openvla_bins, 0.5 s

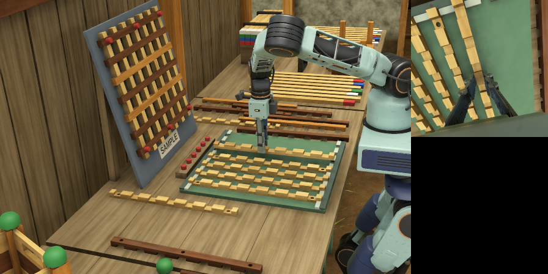R 194 28 1858, 8 88 46, 35 -46 82, 21. Base. Camera 873, -6 -91 -42

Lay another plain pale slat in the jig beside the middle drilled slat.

129 133 131 128 128 128 20 128 128 128
